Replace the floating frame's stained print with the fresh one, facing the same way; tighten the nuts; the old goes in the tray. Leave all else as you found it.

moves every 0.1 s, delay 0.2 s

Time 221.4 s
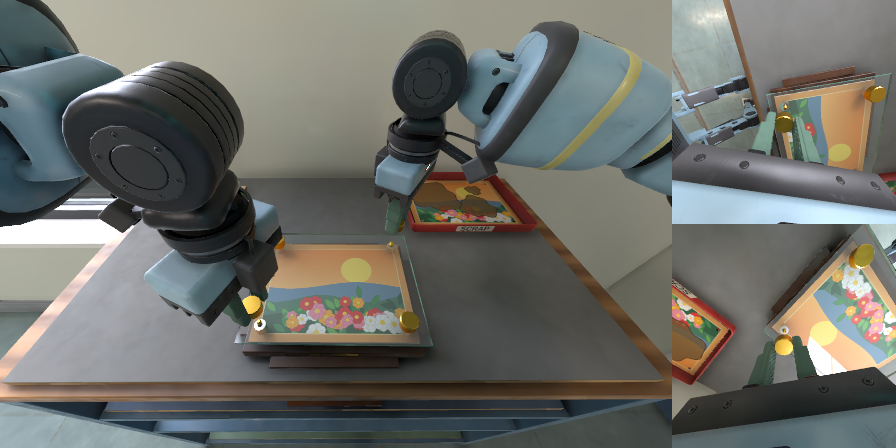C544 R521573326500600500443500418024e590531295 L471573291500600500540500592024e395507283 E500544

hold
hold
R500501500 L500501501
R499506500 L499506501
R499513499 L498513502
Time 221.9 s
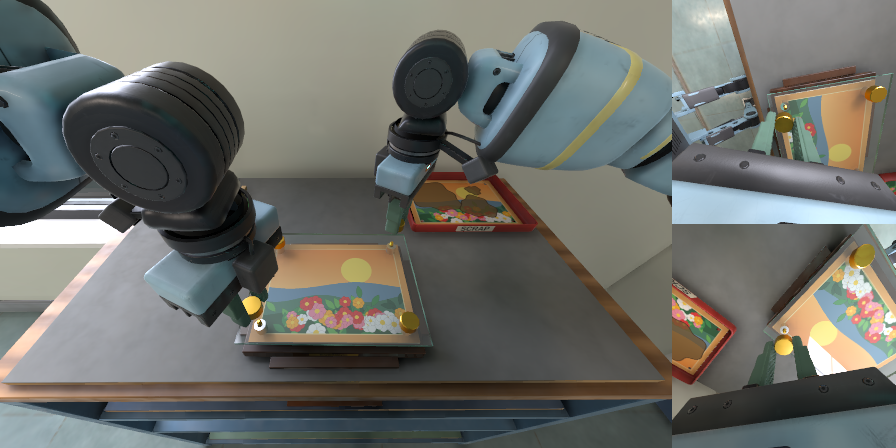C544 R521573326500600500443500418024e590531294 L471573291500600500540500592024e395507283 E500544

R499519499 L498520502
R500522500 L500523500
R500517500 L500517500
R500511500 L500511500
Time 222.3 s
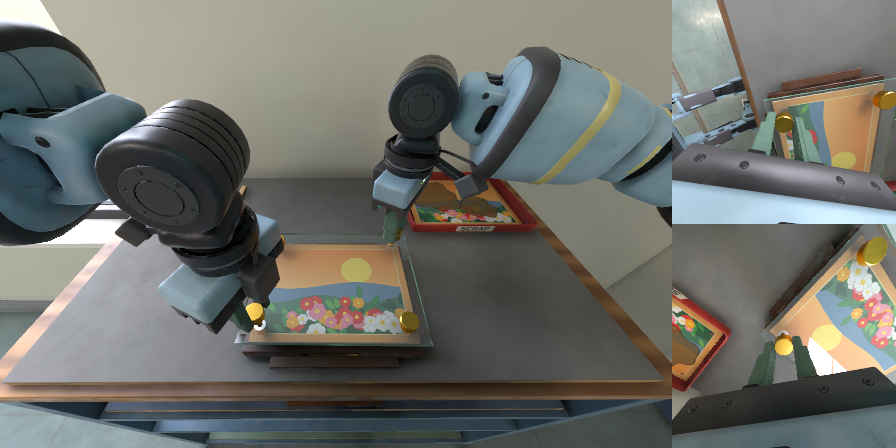C544 R520580326500600500443500418024e590534295 L470579291500600500540500592024e395509284 E500544

L500505500500500499500
hold
hold
R500501500500524500500 L500503500499524500500e500505502
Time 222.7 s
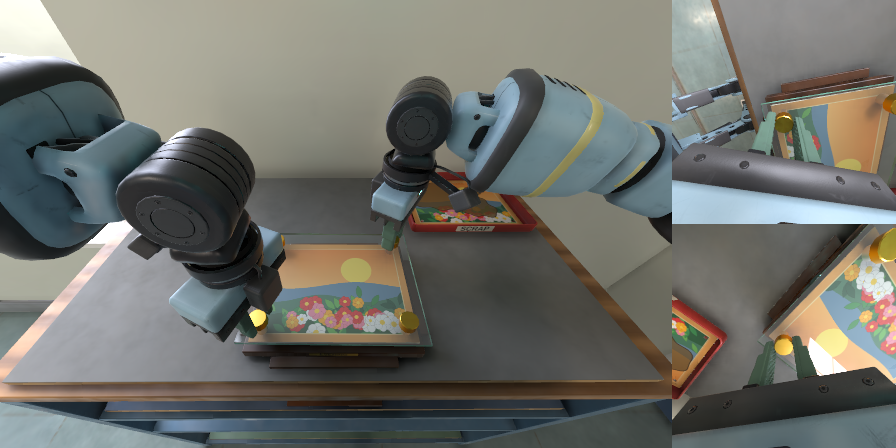C544 R520583326500600500443500418024e591537295 L470583292500600500540500592024e395512286 E500544

R500501500501549500500e499495500 L500503500499548500500
R500501500501558500500 L500503500499557500500
R499501500501559500500 L500503500498558500500e499513505
R499501500500559500500 L500503499498558500500
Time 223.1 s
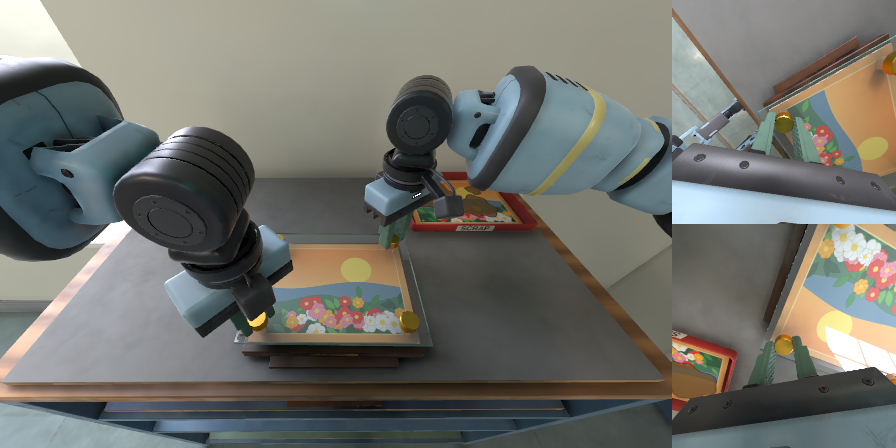C544 R520583326500600500412500452024e591535295 L470583291500600501576500565024e395513286 E500544

R499501500500559500500e499494500 L500503499498558500500
R499501500501559500500 L500503499498558501500
R499501500501559500500 L500502499498559501500e502509504
R499501500501558500500 L500502500498559501500
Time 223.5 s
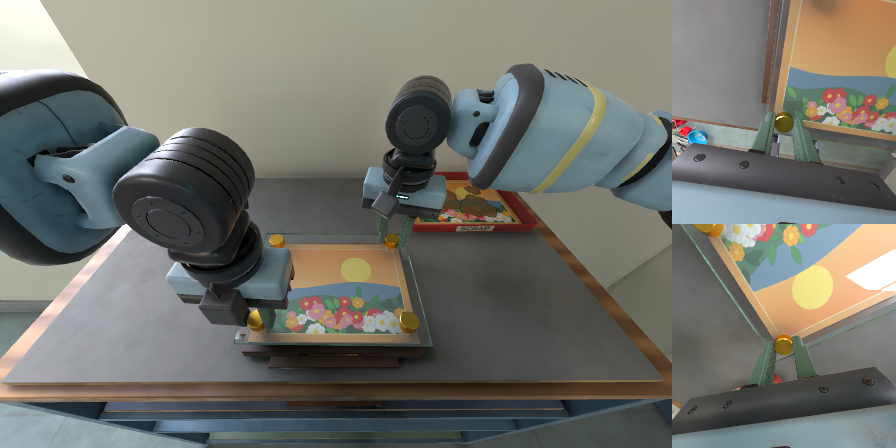C544 R520583326500600500408500539024e590534295 L470583292500600500599500483024e394519288 E500544

R498501500501558501500e500495499 L500502500498558500500
R498501500501559501500 L500502500499558500500
R498501500502559501500e500494499 L500502500499558500500e498508502
R498500501502559501500 L500502500498558500500
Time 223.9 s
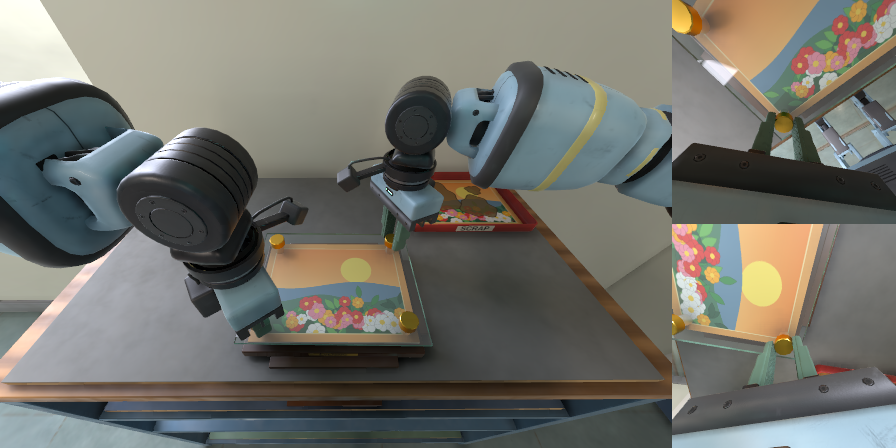C544 R521584326500600499471501596024e590532295 L470583292500600500550500414024e394523289 E500544

R498500501502559501500e500495499 L499502500499558500500
R498500501501559501500 L500502500499558500500
R498500501501558500500e499492499 L500502500498558500500e500509502
R498500501502559500500 L500502501498558500500
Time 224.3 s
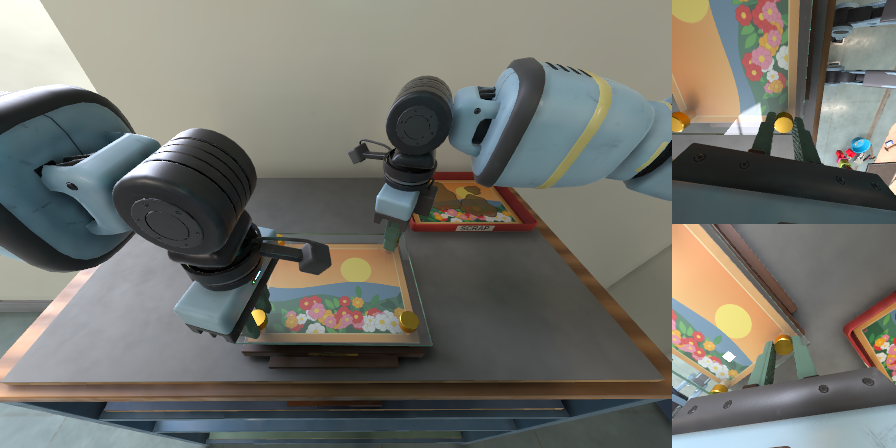C544 R520583326500600499557500582024e590530294 L470583291500600501466501406024e393527290 E500544

R499500502502559500500e498492499 L500502501498558500500
R499500502501559500500 L500502501499558500500
R499500502501559501500e499492498 L500501501499558500500e501506503
R499500502502559500500 L500501501499558500500
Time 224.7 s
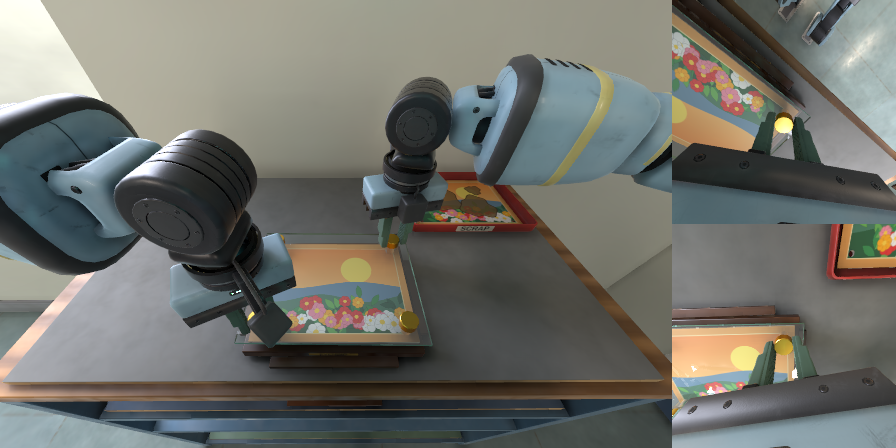C544 R520584326500600499600500508024e590527294 L470583291500600500406500465024e393531291 E500544

R499500502502558500500 L501501501499558500500
R500499502502558501500e499491498 L501501501499558500500e502507502
R500499502502559501500 L501501501499558500500
R500499502502559501500e498491498 L501501501499558500500
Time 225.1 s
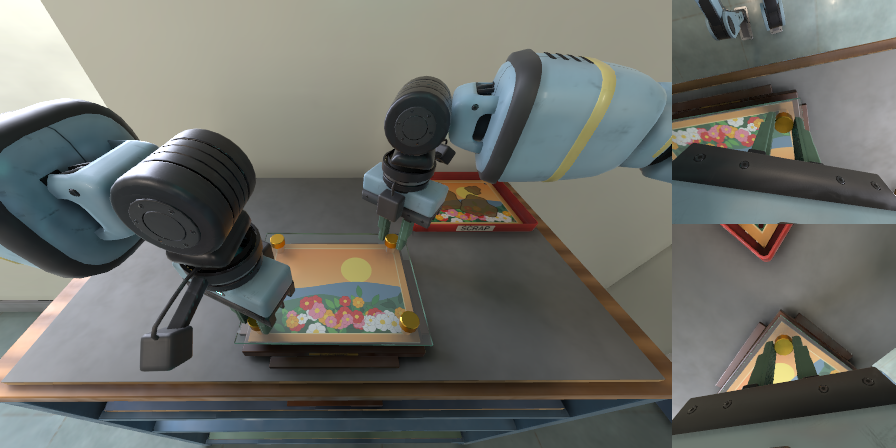C544 R520584325501600500569499428024e590524293 L470583291500600500413500550024e393535292 E500544

R500499502502554501500 L502501501499554500500
R500499501502534500500 L502501501499534500500
R500499501501512500500 L502501500499513500500
hold
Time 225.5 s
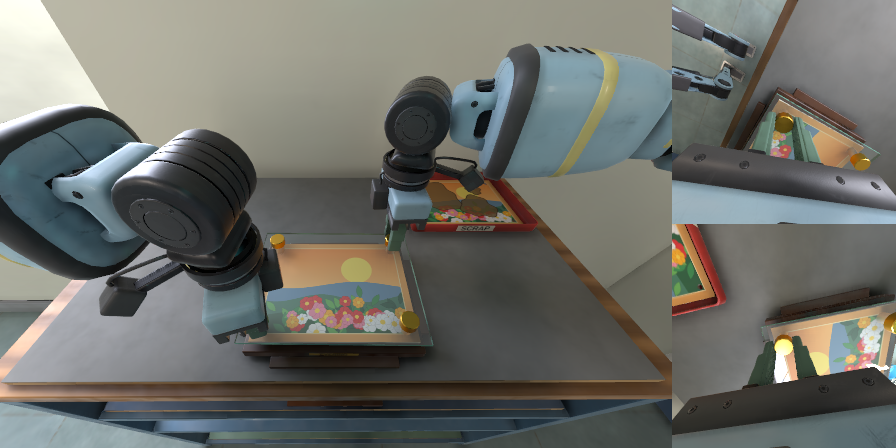C544 R520584326500600499495499400024e589521292 L470583291500600500475500597024e394538292 E500544

hold
L500500500500500500500
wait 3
R500499501500475500510 L501500500500475499510
R500500501500450500500 L502501500501451499500
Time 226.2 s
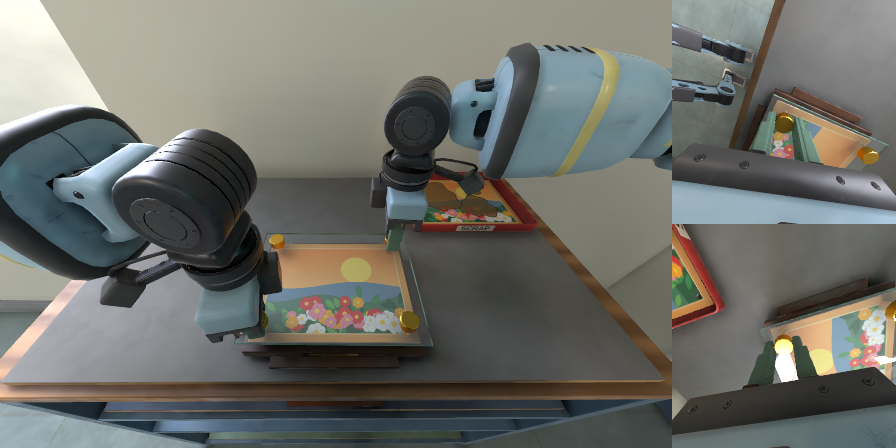C544 R520584325500600500490500401024e589520292 L470583291500600500480500598024e394538292 E500544

R500500500499442500500e502507501 L501501501501443500500e500492498
R500501499499442499500 L500500500501442500500
R500500500499441500500 L500500500501441500500
R500501500499441500500e502507501 L500500500501442500500e499491500
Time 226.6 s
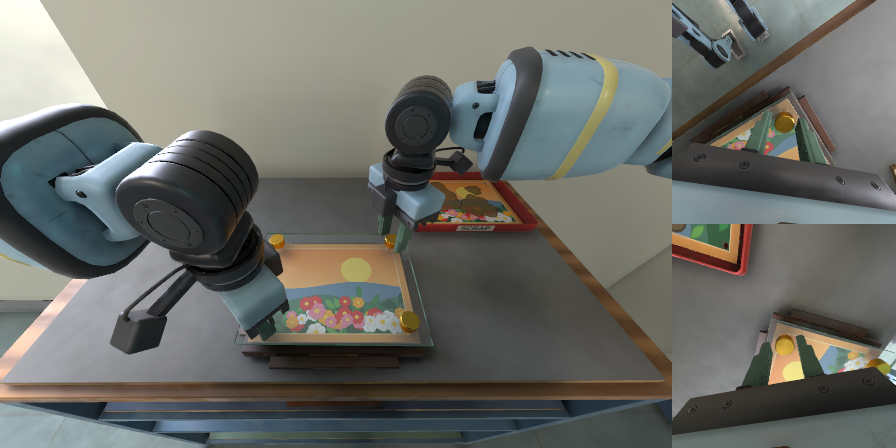C544 R520583326500600500556500417034e590523293 L470583291500600500422500563034e394537292 E500544

R501501500500442500500 L500500500501442500500
R500500499500442499500 L500500500501442500500
R500500499499441499500e499506502 L500500500501442500500e500490498
R499500500499441499500 L499500500501442500500
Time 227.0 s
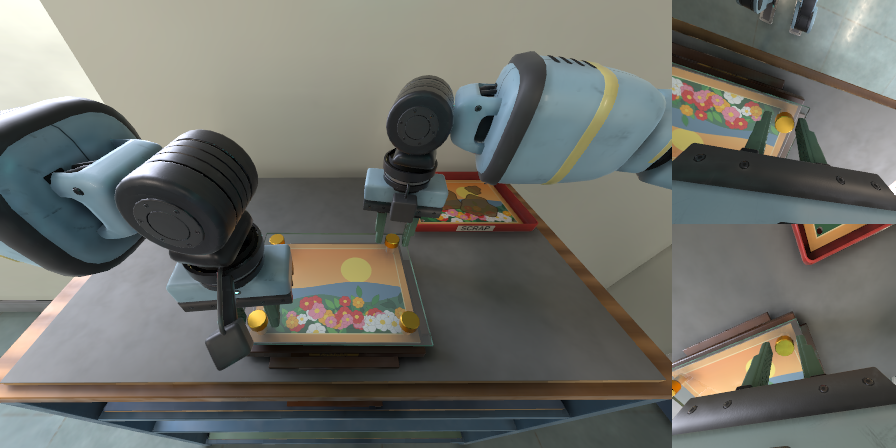C544 R520583326499600501600501492034e590526293 L470583291500600500402500479034e394533291 E500544

R500500500499442500500e500504501 L499499500501442500500
R500501500499442500500 L500500500501442500500
R500500500499441500500 L500500500501441500500
R500500500499441499500e499505501 L500500500501442500500e501491498
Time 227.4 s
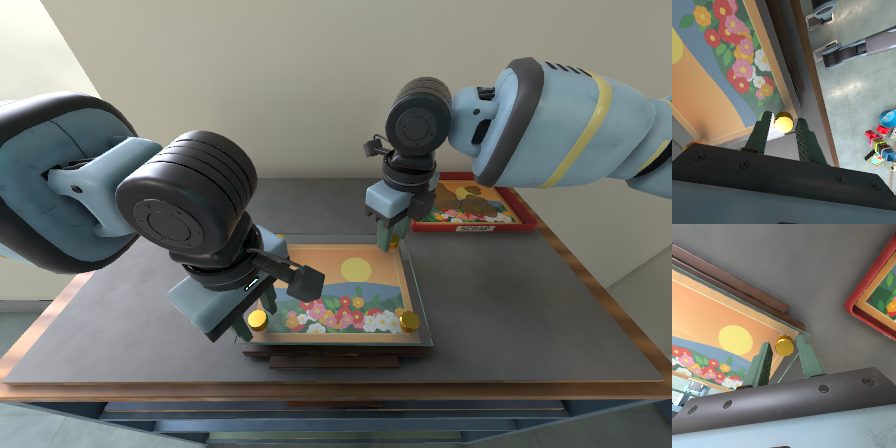C544 R520584326500600500569500573034e590529294 L470583291500600500454500411034e393530291 E500544

R500500500499442499500 L500500500501442500500
R500500500499441500500 L500499500501442500500e501488497
R500500500499441500500 L500500500501442500500
R500500500500442500500e500502500 L500500500501442500500
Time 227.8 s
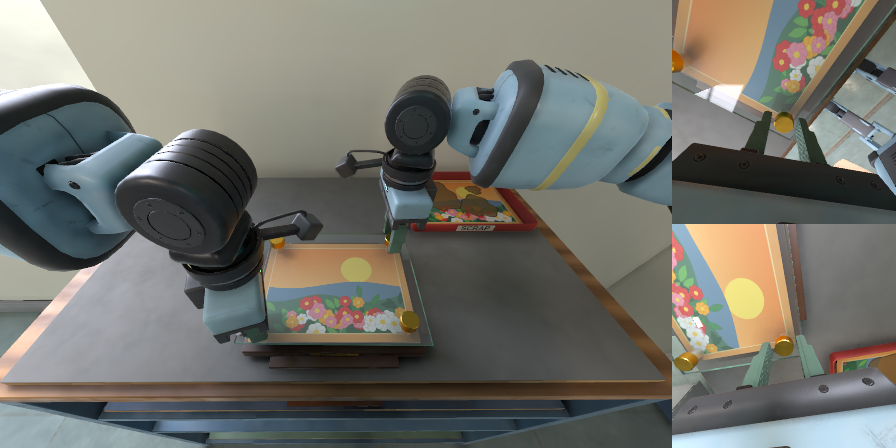C544 R520583326500600499486501599034e590532294 L470583291500600500540500409034e394526290 E500544

R500501500500442500500 L500500500501442500500
R500500500499442500500 L499500500501442500500e502490497
R500500500499441500500 L500500500501442500500
R500500500500441500500e500502500 L500499500501442500500e502488496
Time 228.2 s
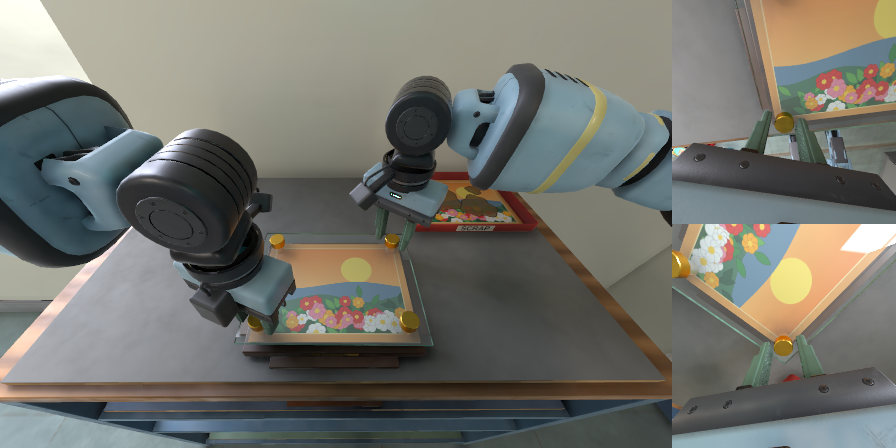C544 R520584326500600500414500552034e591534295 L470583291500600500596500473034e394522289 E500544

R500501499499441499500 L500500500501442500500
R500499500499442499500 L500500500501442500500
R500500500499442500500e500503500 L500500500501442500500e502488496
R500500500499445500500 L500500500501446500500
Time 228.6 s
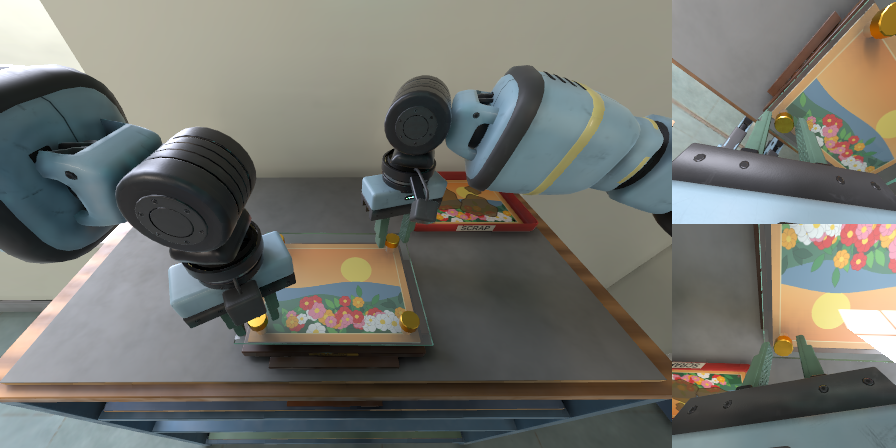C544 R520583326501600500406501466034e590535295 L470583291500600500582500557034e394517287 E500544

R500500500500466500500 L500500499501466500500
R500501500500489500500
R500500500
L500500501500500500500
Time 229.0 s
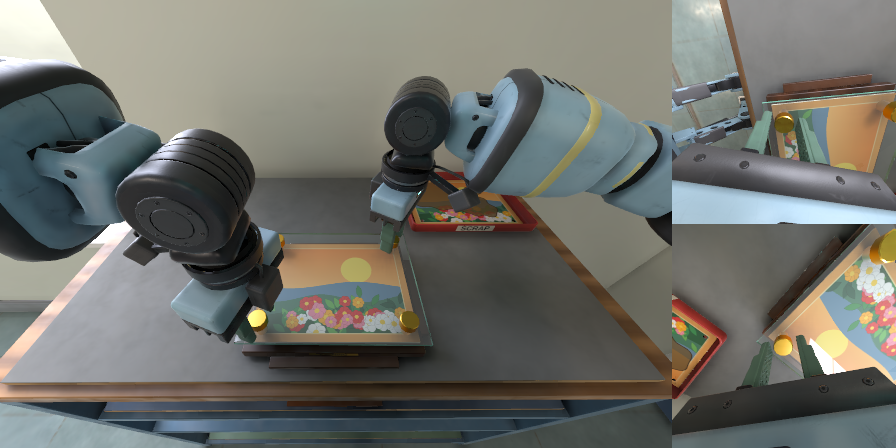C544 R520583326500600500445501417034e590537295 L470583291500600500532500595034e395513286 E500544

R500500500500504500480 L500500500500504500481
R500500500500525500500e499497500 L500500500500525500500
R500500500501547501500 L500500500499547500500
R499500500501556501500e501496499 L500500500499556500500e499510503
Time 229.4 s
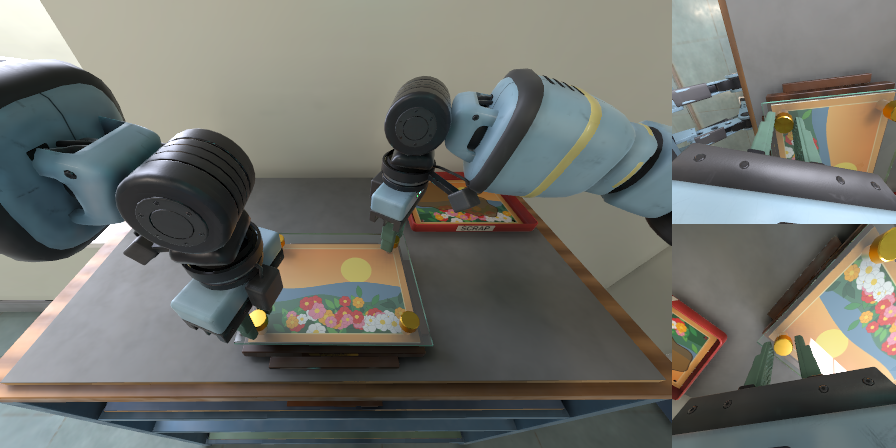C544 R520584326501600500439500421025e590537295 L470583291500600500539500592025e395513286 E500544

R499500499501558500500 L500500500498558500500
R499500499501559500500e499496500 L500500500498558500500
R499500499501559500500 L500500500498558501500
R499500499501559501500e500495499 L500500500499559501500e501509504
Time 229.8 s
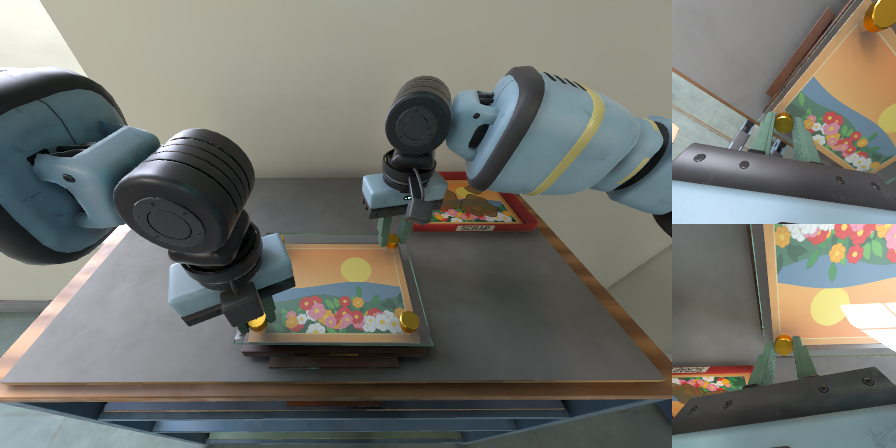C544 R520583326500600500400500493024e590535295 L470583291500600500595500533025e394517287 E500544

R499500499501558501500 L500500500499559500500
R499500500500558501500e500495499 L500500500499558500500e500507502
R499500500500558501500 L500500500499558500500
R499500500501559501500 L500500500499559500500
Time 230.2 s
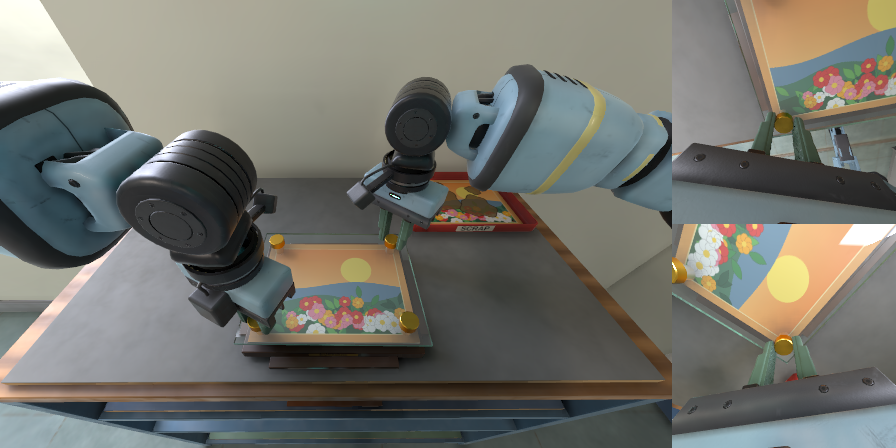C544 R520584326501600500432500574024e590534295 L470583291500600500585500447025e394522289 E500544

R498500500502559500500e500495499 L500500500498558500500
R498500500502559500500 L500500500498558500500
R498500501502559501500e500493499 L500500500499559500500e501508502
R499500501502558501500 L500500500499559500500
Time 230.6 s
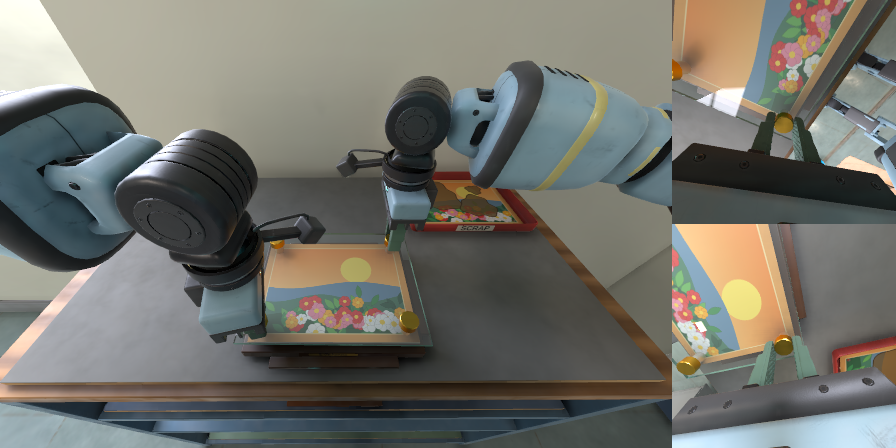C544 R520584326501600499515500599024e590532294 L470583291500600500513500401025e393526290 E500544

R499500501502558501500e500493499 L500500500498558500500e500507501
R499500501501559500500 L500500501498558500500
R499500501501559500500e498492499 L500500501498558500500
R499500501502558500500 L500500501499558501500
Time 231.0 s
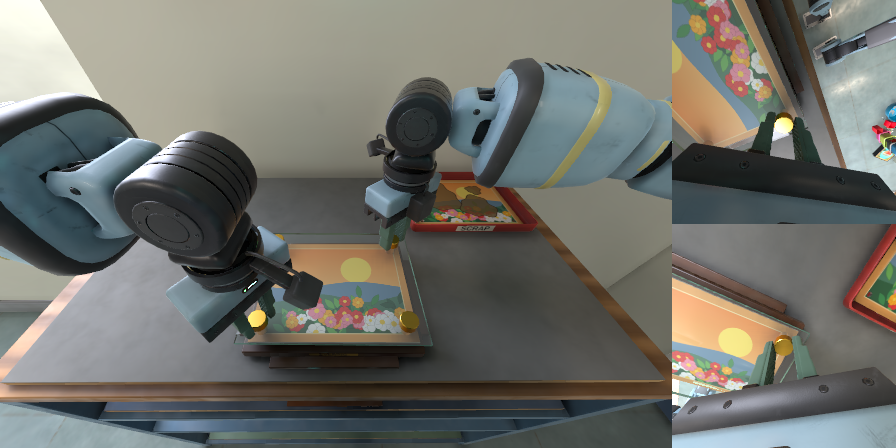C544 R520584326500600500586500550024e591529294 L470583291500600501431501428025e393530291 E500544

R499500501502558500500 L500500501499558500500e502505502
R500499501501559500500 L501500501499558500500
R500499501501559500500e499491498 L501500501499558500500
R500499501501559500500 L501500501499559500500
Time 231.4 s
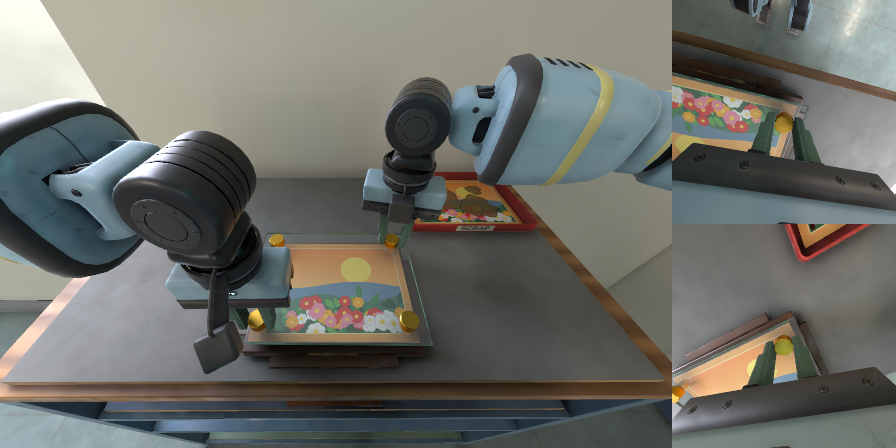C544 R520584326500600500594500465024e590527293 L470583291500600500400500508025e393534292 E500544

R500499501502558501500 L501500501499559500500e503507502
R500499501502558501500e499492498 L501500501499558500500
R500499501501555500500 L502500501499554500500
R500499501501534500500 L502500500499534499500
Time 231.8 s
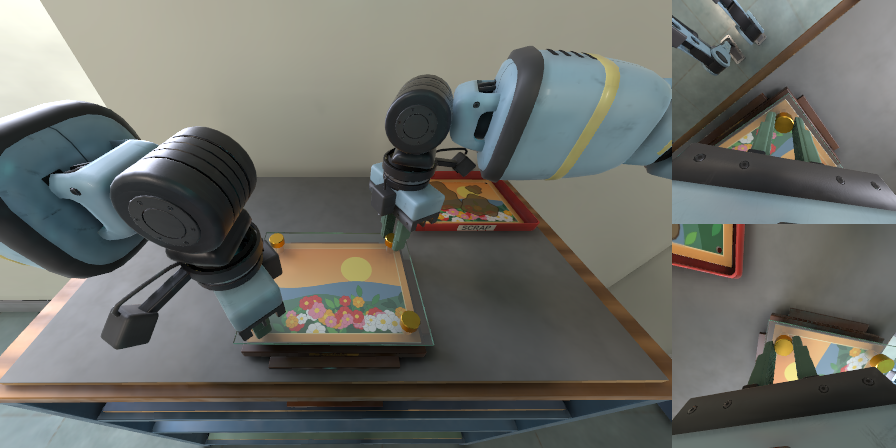C544 R520583325500600500531500405024e590523293 L470582291500600500443500582025e394536292 E500544

R500499500501512500500 L501500500500512499500
hold
hold
hold
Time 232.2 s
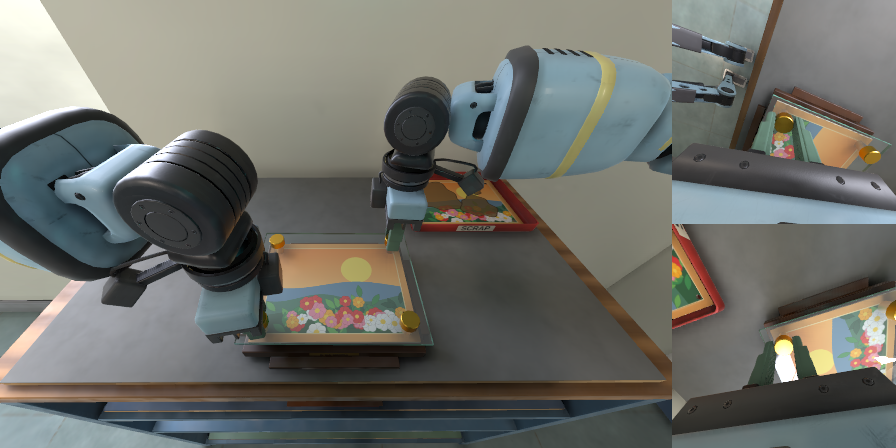C544 R520584326500600499490499401024e589522292 L470583291500600500482500598025e394539292 E500544

hold
hold
R500498500
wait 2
R500498500501475500510e502499499 L501500500500475500510
R500498499500450500500 L501500500501450500509
R501499499499442500500 L501500500501441500500e499492499
R500502500499442500500 L500500500501442499500
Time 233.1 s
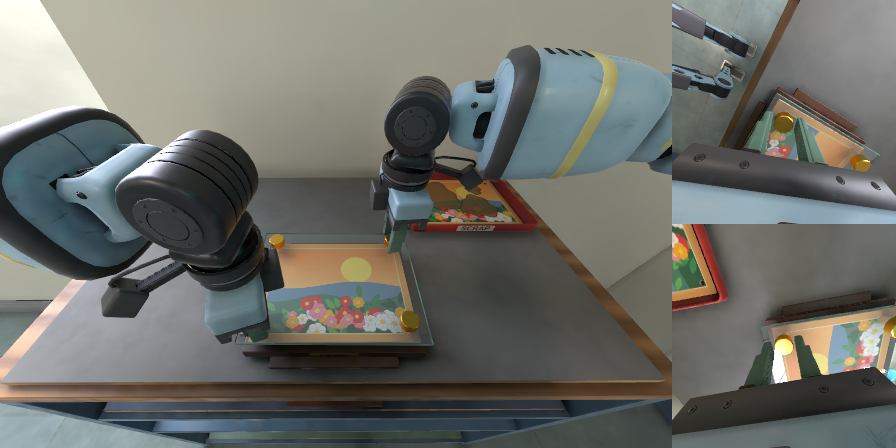C544 R520583326500600500516500401034e589522292 L470583291500600500457500590035e394539292 E500544

R500501500500442500500e501505501 L500500500501442500500
R500501500499441499500 L500500500501442500500
R500500500499441499500 L500500500501442500500e499491499
R500500500499441500500 L499500500501441500500
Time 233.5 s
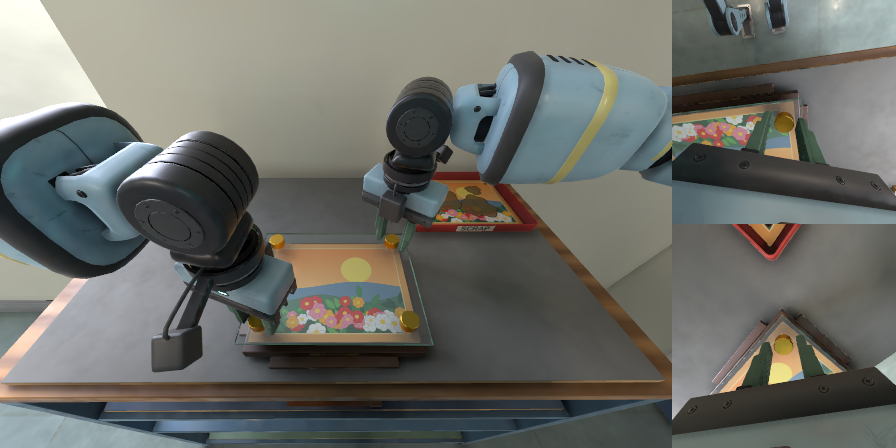C544 R520584325500600500586500450034e590525293 L470584291500600500403500524034e394536292 E500544

R500500500499442500500 L500500500501441500500e500490498
R500500500499442500500e500505501 L500500500501442500500
R500500500499441499500 L500500500501442500500
R500500500500441500500 L499500500501442500500
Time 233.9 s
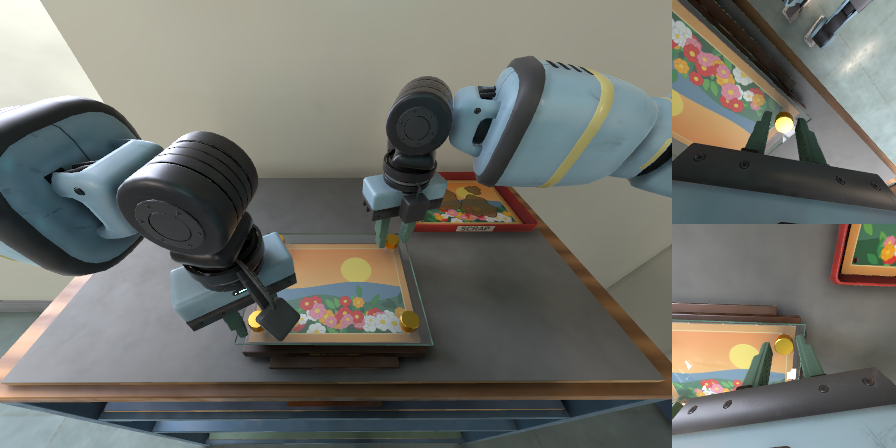C544 R520584326500600500593500536034e591528294 L470583291500600500420500439034e393532291 E500544

R499501500499442500500e500505501 L500500500501442500500e500491498
R500500500499442499500 L500499500501442500500
R500500500499441499500 L500500500501441500500
R500500500499441500500e501504500 L500500500501441500500e502490498
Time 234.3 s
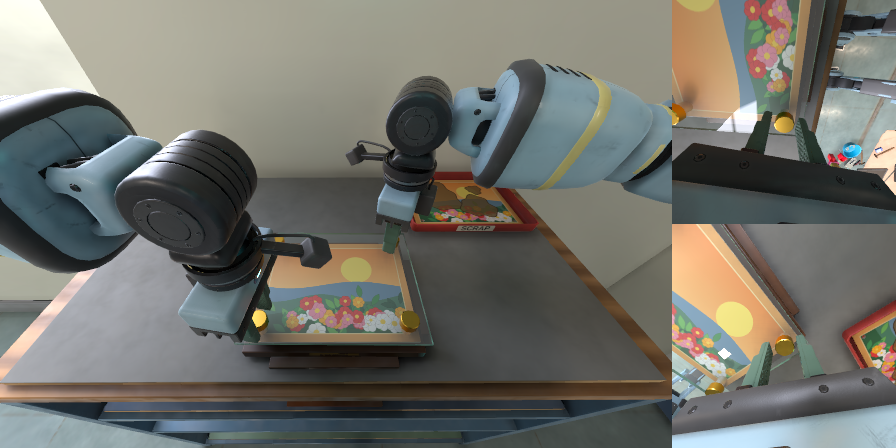C544 R520583326500600500531500595034e591531294 L470583291500600500497500400034e393528290 E500544

R500500500499441500500 L500500500501442500500
R500500499500442500500 L500500500501442500500e501489497
R500501500499442500500e501503500 L500501500501442500500
R500500500499442500500 L499500500501442500500
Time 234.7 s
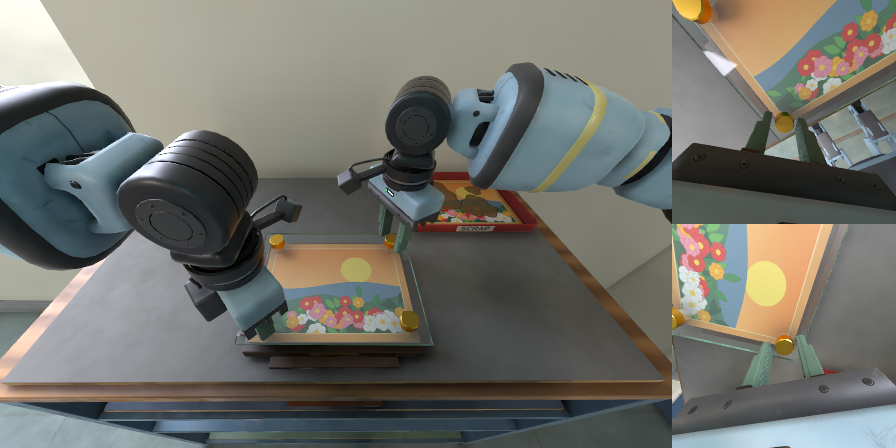C544 R520584326500600500445500583034e590533295 L470583291500600500576500434034e394524290 E500544

R500500500499441500500 L500499500501442500500
R500500500500441500500e500503500 L500500500501442500500e501490497
R500500500500441500500 L500500500501441500500
R500499500499441500500 L499500499501441500500e502486495
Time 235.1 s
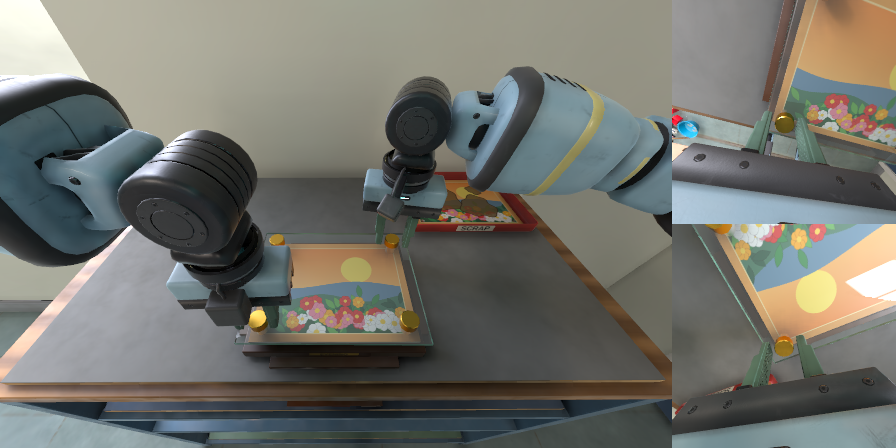C544 R520584326500600500400500510034e590535295 L470583291500600500599500517034e394520288 E500544

R500500500499442499500 L500500500501442500500
R500500500500446500500e500500500 L500500500501446500500
R500501500499466500500 L500500500501466500500
R500500500500488500500
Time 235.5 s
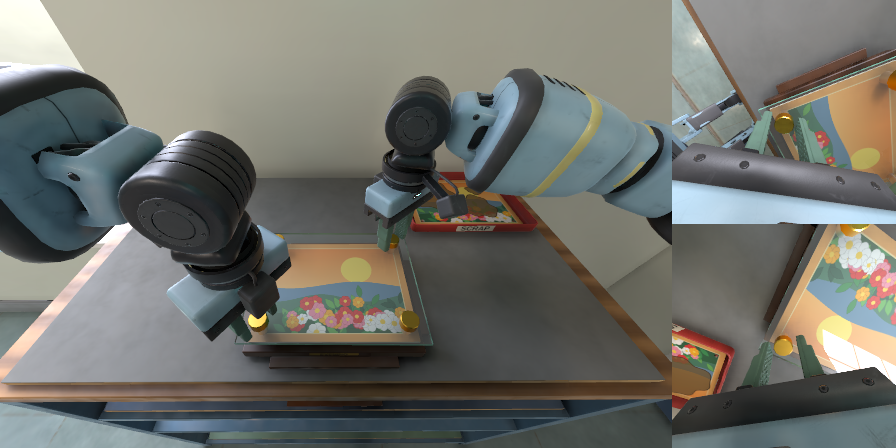C544 R520584326500600500429500429034e590537295 L470584291500600500550500587034e395515287 E500544

hold
hold
L500500500500500500500
hold
hold
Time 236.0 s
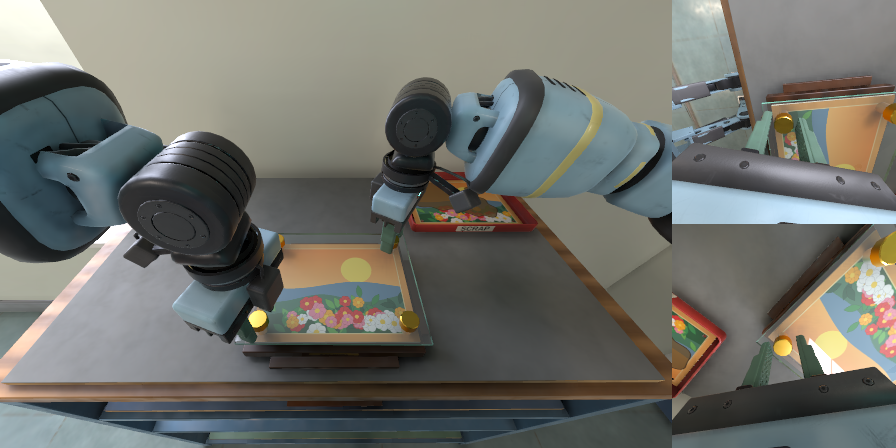C544 R520584326500600500445500417034e590537295 L470584291500600500531500595034e395513286 E500544

R500501501
hold
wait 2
R500500499500525500480 L500500500499525500481
R500500500500549500500 L500500500499549500500
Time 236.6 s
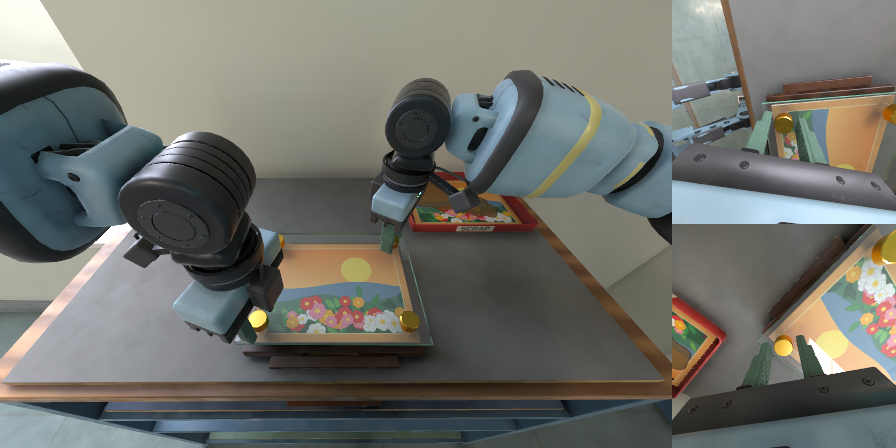C544 R520584326500600500445500417034e590537295 L470584291500600500531500595034e395513286 E500544

R500500500501557500500e500496500 L500500500499557500500e498509503
R499500500501559500500 L500500500499559500500
R499500500501559500500e501495499 L500500500499559500500
R500500500501558501500 L500500500498558500500
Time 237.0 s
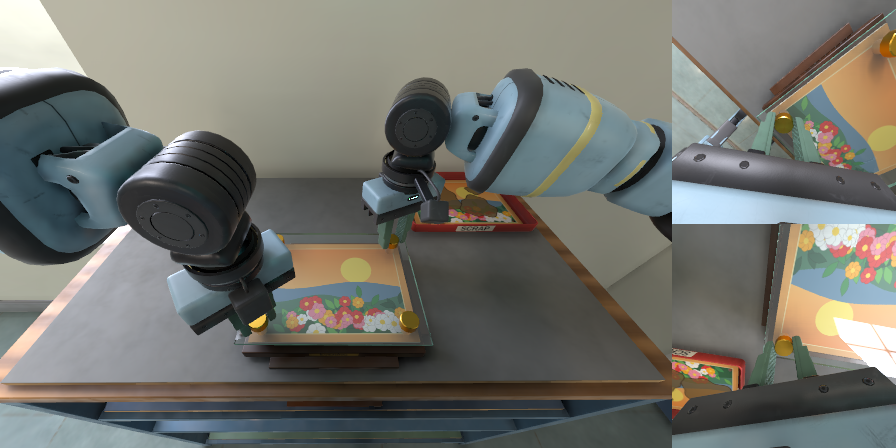C544 R520584326500600500404500472024e590536295 L470583291500600500585500552025e394516287 E500544

R500500500501559501500 L500500499498558501500e500510504
R500500500501559500500 L500500499499558501500
R500500500501559500500e500494499 L499500499499559501500e501509503
R500500500501558500500 L499500500498559501500
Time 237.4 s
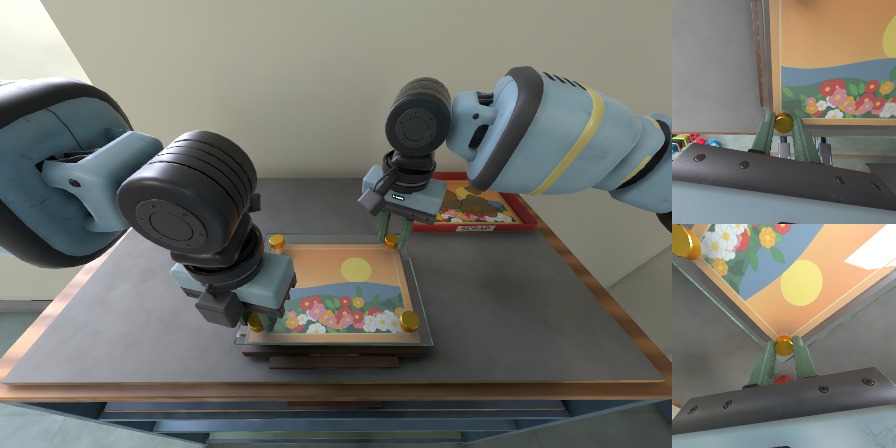C544 R520584326500600500418500557024e590535295 L471584291500600500594500467025e394522289 E500544

R500500500501559500500 L499500500498558501500e499507502
R500500500502559500500e500494499 L499500500499558500500
R500500500502559500500 L499500500499559500500
R500500500501558500500e502494498 L499500500499558500500
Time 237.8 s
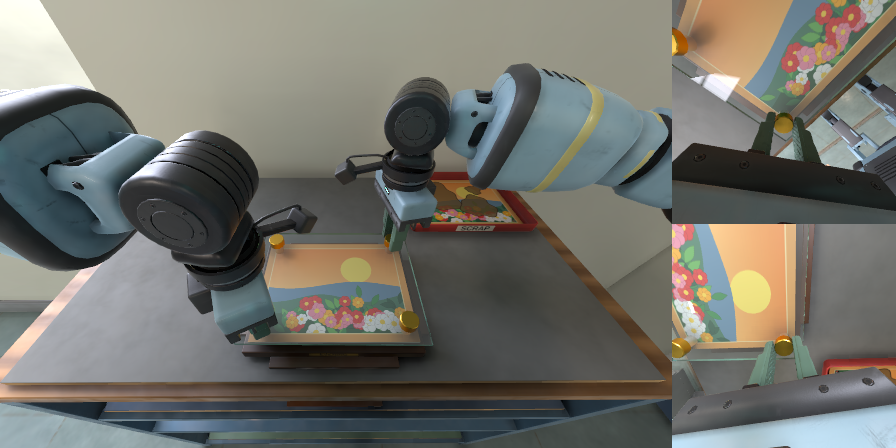C544 R520584326500600499493501600024e590533295 L470583291500600500534500406025e394526290 E500544

R500500500501558500500 L499500500499558500500
R500500500501559500500 L500500500499558500500
R500500500502559500500e500493498 L500500501499559501500e502506503
R500500500502558500500 L500500501499559501500
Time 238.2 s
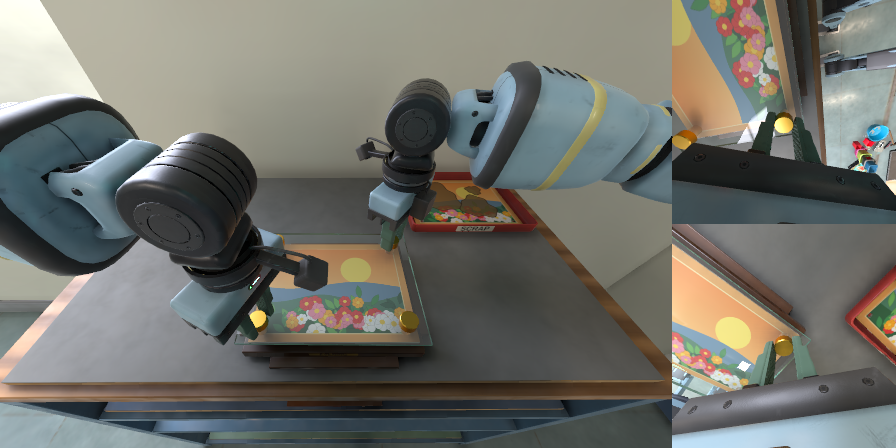C544 R520584326500600499573501568024e590531294 L470584291500600500449501414025e393530291 E500544

R500500500501559500500e498492499 L500500501498558500500
R500500500500559500500 L500500501498558500500e500507501
R500500500500558500500 L501500501499558500500
R500500500501558500500 L501500500499558500500
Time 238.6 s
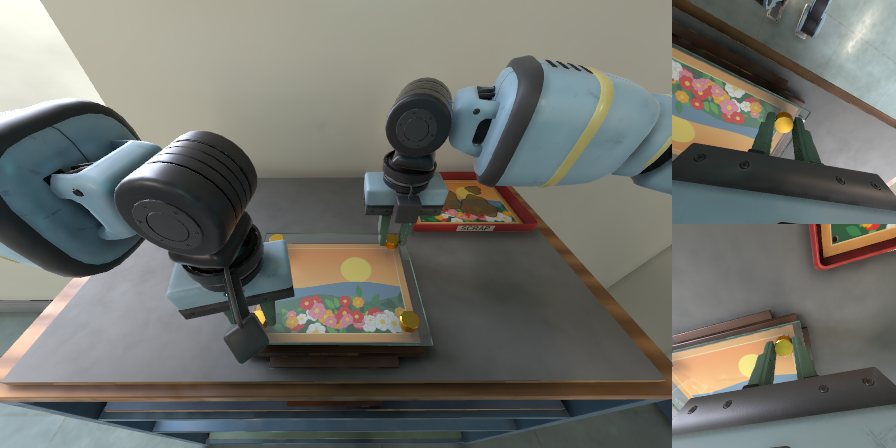C544 R520584326500600500599500486024e590528293 L470583291500600500401500486024e393534291 E500544

R500500500501559500500e499492498 L501500500499559500500e501505501
R500500500501559501500 L501500500499559500500
R500500500502559501500 L501500500499558500500
R500500500502554501500e499491498 L501500500499554500500e500505501
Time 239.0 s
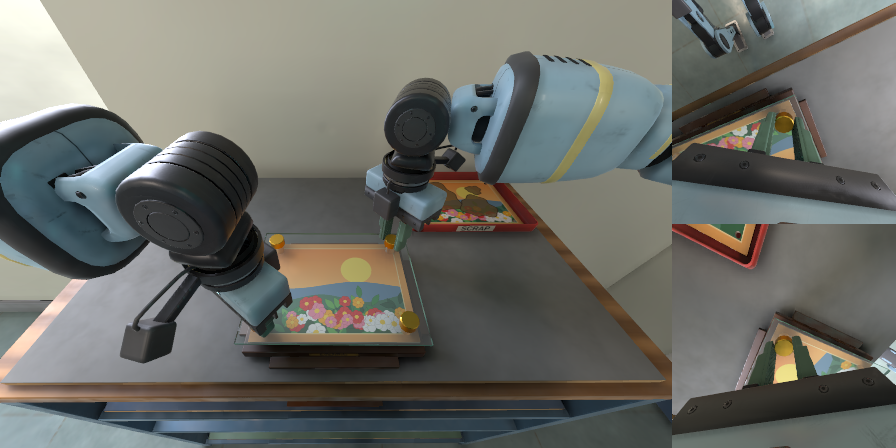C544 R520584326500600499551499414024e590525293 L470583291500600500427500568024e394536292 E500544

R500500500501534500500 L501500500499534499500
R500500501501512500500 L501500500499512499500
hold
hold
